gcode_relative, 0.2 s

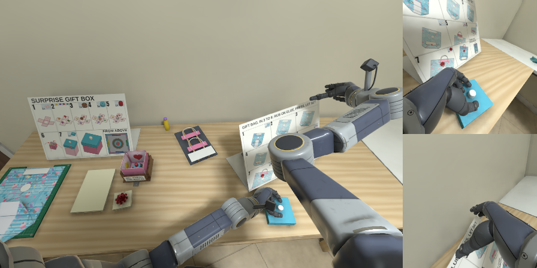R 712 -426 1093, 62 54 -57, 65 -76 0, 96, tips 15 -12 123, 21 106 124, 4 106 125, -13 107 122, -28 104 102. L 382 -278 802, -18 -76 -63, -97 23 0, 25, tips 15 -19 124, 15 -75 125, 7 -44 74, -10 -40 66, -22 -39 60. Base. Camera 114 2 1471, 69 4 -73, 5 -100 0

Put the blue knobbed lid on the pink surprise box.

T2 G91 G1 X-0.2 Y0.0 Z-0.7 A0.0 B0.0 C0.0 S24.3
